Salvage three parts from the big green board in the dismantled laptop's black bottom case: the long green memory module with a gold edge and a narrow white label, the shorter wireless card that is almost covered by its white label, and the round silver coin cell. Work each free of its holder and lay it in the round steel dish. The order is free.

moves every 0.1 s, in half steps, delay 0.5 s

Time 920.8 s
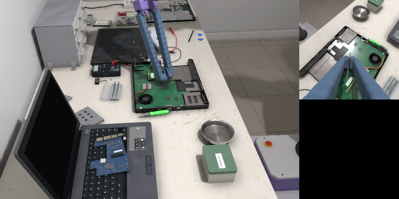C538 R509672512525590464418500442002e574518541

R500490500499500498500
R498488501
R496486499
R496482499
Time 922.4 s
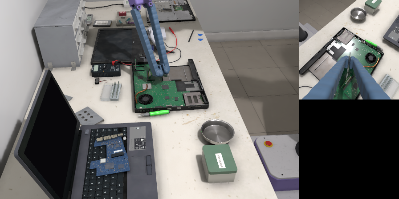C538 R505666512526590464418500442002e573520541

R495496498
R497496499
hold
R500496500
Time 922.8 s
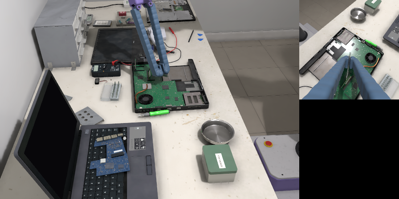C538 R505666512526590464418500442002e573520541

hold
hold
hold
hold
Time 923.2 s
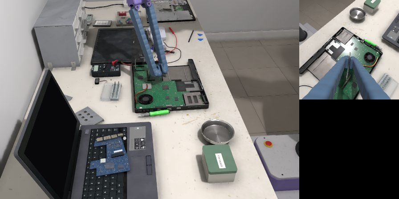C538 R504666512526590464418500442002e573521541

R504496501
R506496500
R509496501
R511496502
R509496501
hold
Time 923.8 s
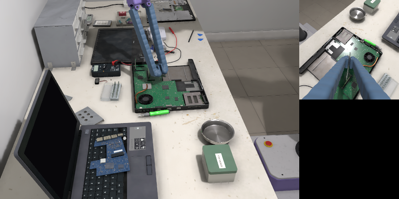C538 R504666512526590464418500442002e573521541

hold
hold
R507486485
R515476465
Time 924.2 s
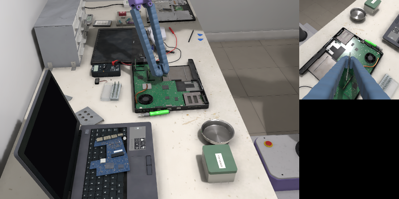C538 R506666512525590464418500442002e573519541

R523466445
R528462430
R532466416503498501500
R535476407504498505500
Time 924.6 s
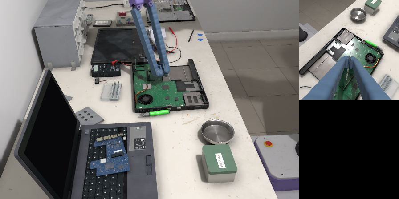C538 R506665512526590464418500442002e574519541

R538484404505498507500
R538490404505498509500
R536494404506498511500
R536494404505498509500
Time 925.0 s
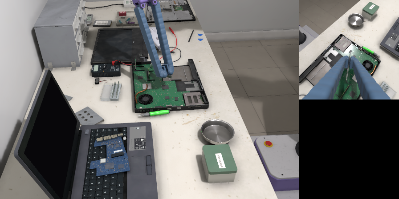C538 R511659499525590465418500442002e578507531

R538494404505498509500
R538496404505498509500
R536494404505498509500
R536494404505498507500
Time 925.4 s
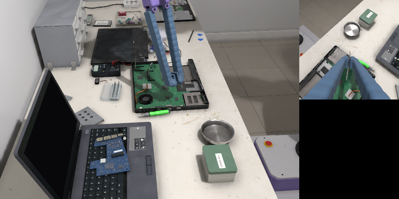C538 R518657477520593469419498441002e586494516

R536494404505498507500
R538496404505498509500
R538496404505498509500
R536494404505498509500
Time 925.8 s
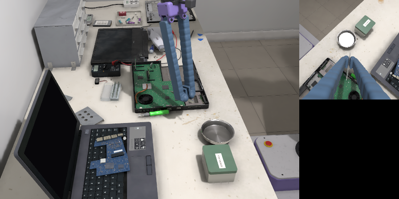C538 R526657456514596474421495439002e594486500

R535494403505498509500
R538496404503498509500
R536500404504498511500
R534506410506498511500
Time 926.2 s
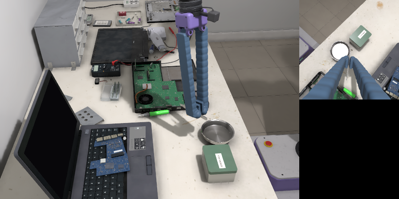C538 R534657434508598479422493438002e602483485

R530522428503498508500
R519538453
R509538478
R504530492
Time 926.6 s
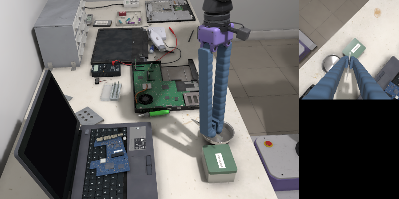C538 R542656413502599484423491436002e611481469

R503514501
R501500502500500500518
hold
hold
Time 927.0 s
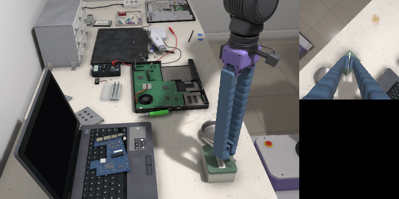C538 R547663399497599487425490435002e614486460

R503496501
hold
hold
hold
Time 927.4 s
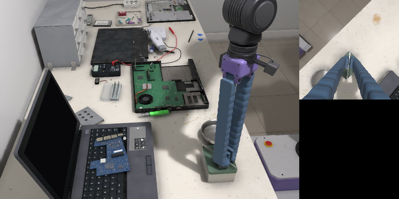C538 R547666399498599486425489435002e613487460

hold
hold
hold
R503476501
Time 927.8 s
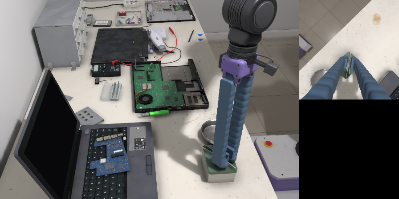C538 R547666399498599487425490435020e613487460

R500456506500500500493
R491450529500502500500
R481462555500508500500
R474478571502518499500
R473488580504528499500
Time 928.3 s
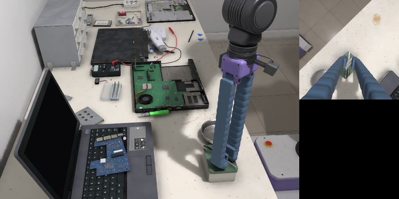C538 R547665399498599487425490435020e613486460

R469496585506530500500
R466498597506530500500
R466500601506528500500
R466500601506528500500
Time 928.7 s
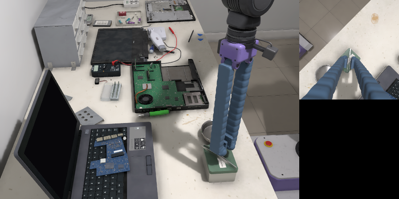C538 R544657407497599486422489439013e614480467

R466500601506528500500
R466500601507528502500
R466500601507528502500
R466498601507526502500
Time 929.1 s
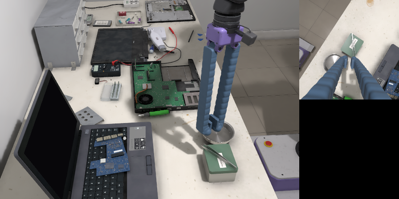C538 R537657427495599490410491458013e610478477

R466498601506526500500
R466500601506528500500
R466500601509528501500
R466500601509528501500
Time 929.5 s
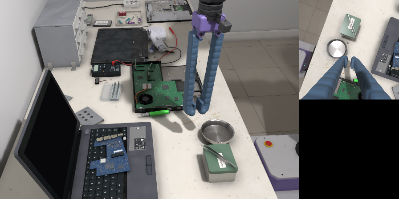C538 R529657449494600493403492477013e606477488

R465498599507528502500
R465500599507528502500
R466500601506528500500
R466498601506528500500
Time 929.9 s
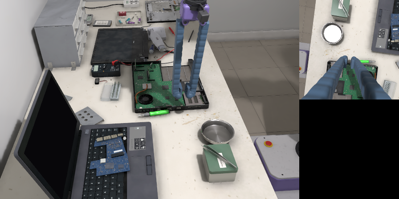C538 R521658472493600497400493498013e602478498

R466500601507528502500
R467500599507526502500
R465500599507528502500
R467502599507530502500
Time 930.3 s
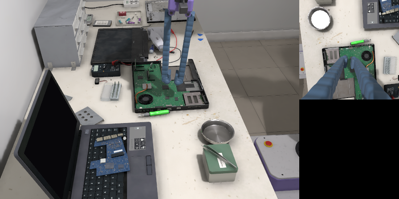C538 R513659494494600502402493519013e597480509

R470506589507526502500
R471512580507520502500
R475526573505512502500
R480540564
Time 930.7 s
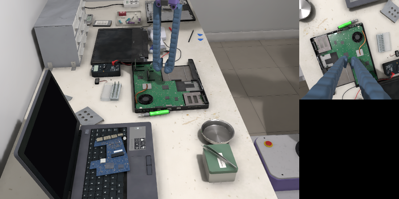C538 R505659516495600506408493538013e592485519

R485538548
R490528531
R496514514
hold
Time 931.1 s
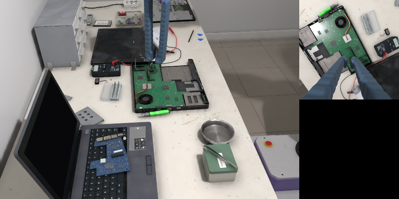C538 R498662535497599510416492554013e587492528

hold
hold
R501496502
R501500502
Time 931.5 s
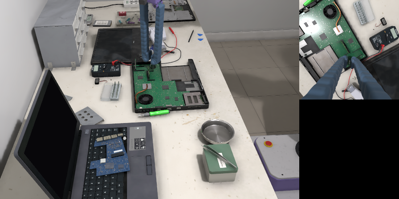C538 R495670544497599510417492555013e583498532

R501504502
R501506502
R500506500
R500506500
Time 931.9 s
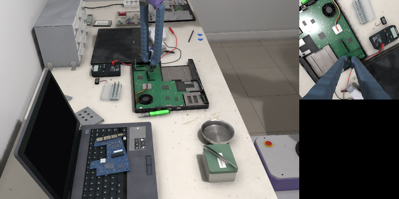C538 R495670545496599511417491555013e583497532

R502506499
R503504501
R503504501
R502504499
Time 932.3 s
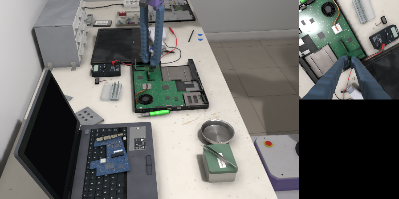C538 R495672545496599511417491555013e583499532

R502506499
R502506499
R503504501
hold
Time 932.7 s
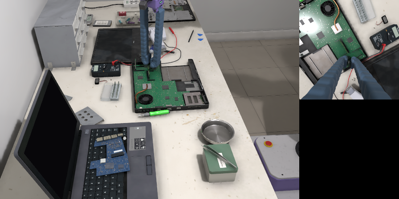C538 R495674545496599511417491555013e582500532

hold
R501500502500500500487
hold
hold
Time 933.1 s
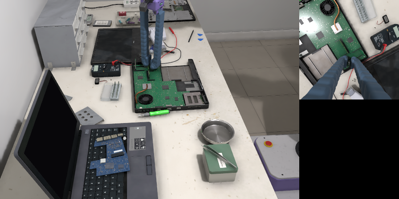C538 R495676545496599511417491555013e581501532

R502500499
hold
hold
R500480500
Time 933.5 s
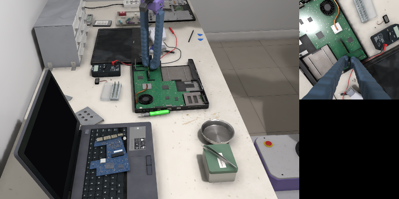C538 R495676545496599511417491555002e581501532

R501458497
R509434488
R514428474500502500500
R525448451500512500500
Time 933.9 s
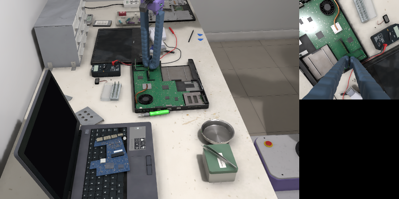C538 R495676545496599511417491555002e581501532

R535474430502520499500
R538490416503524501500
R544494410503524501500
R546496407503522501500
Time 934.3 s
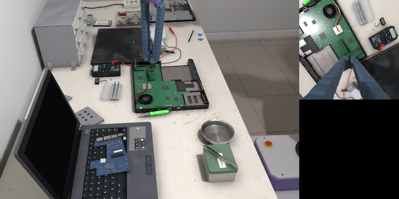C538 R496664542495599511417490555002e586492530

R546498407501522502500
R546498407501522502500
R546498407501522502500
R546498407501522502500
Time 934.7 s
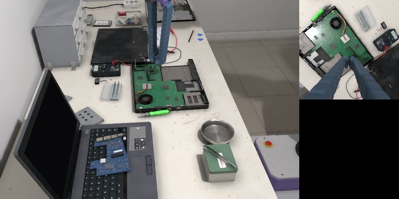C538 R504662525495599514428487568002e591486518

R546498407501524502500
R546496407501524502500
R546496407501522502500
R546498407499522503500
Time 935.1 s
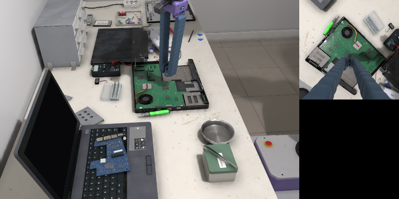C538 R514662504495598517440484579002e595483504

R546500407499522503500
R546498407500522500500
R544498408500522500500
R543498406501522502500
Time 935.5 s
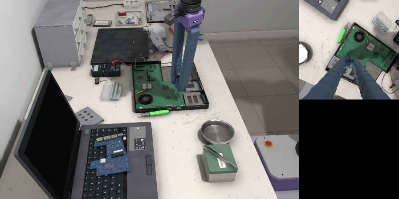C538 R524662484495598520455480587002e600482489

R546498407501522504500
R546498409501524504500
R544502414499524503500
R535508426498520501500
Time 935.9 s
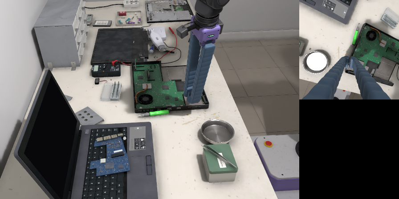C538 R533662463497598521471479593002e605484476

R528518441498512501500
R518528466498506501500
R507532491
R502518499
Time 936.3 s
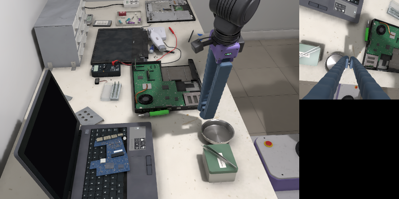C538 R543663443498597524489476596002e611487462

R501504502
hold
hold
R502498499
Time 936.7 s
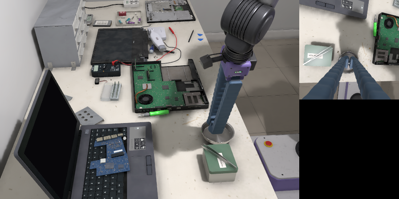C538 R547669434499597524495476597002e611492456

R502502499
R503506501
R503506501
R501504502
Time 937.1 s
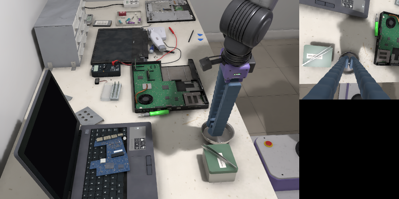C538 R546670435499597523495477597002e610492457

R500506500
R502506499
R503506501
R503506501
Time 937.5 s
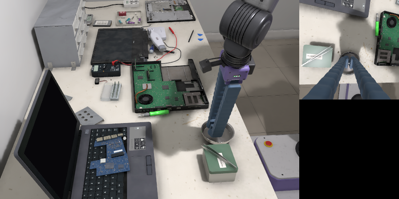C538 R547671435499597523495477597002e610493456

R503504501
R502502499
R500502500
R500504500
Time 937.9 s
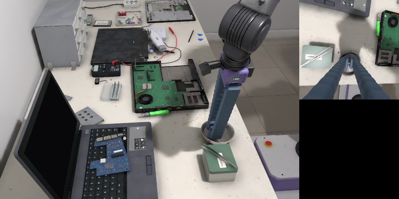C538 R547673435499597523495477597002e609495456

R502496499
hold
hold
hold
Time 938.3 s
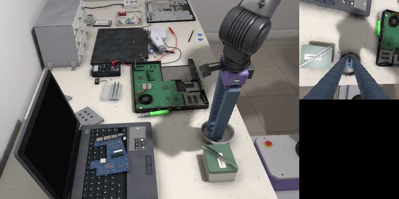C538 R547674435499597523495477597002e609495456

hold
hold
R501496502500500500510
R501496502500500500507
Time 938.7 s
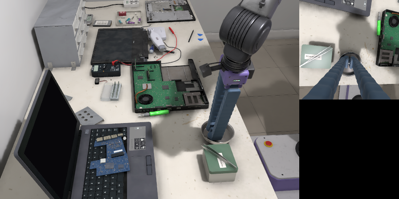C538 R547674435499597523495477597002e609495456

hold
hold
R501496497
R501496496
R501494491
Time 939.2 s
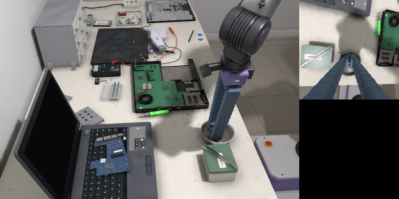C538 R547674435499597523495477597010e609495456

R501490491
R502484493
R502472495
R501468497
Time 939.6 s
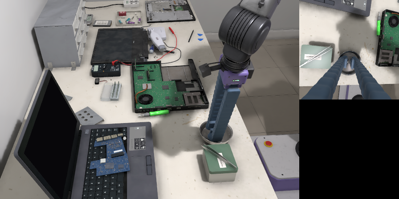C538 R547674435499597523495477597013e609495456

R502480499
hold
hold
hold
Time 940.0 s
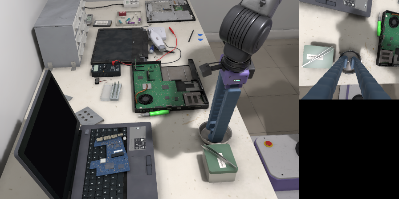C538 R547672433499597523495477597013e610494456

R502476499
R499456503
R491440518
R482442534500498500511
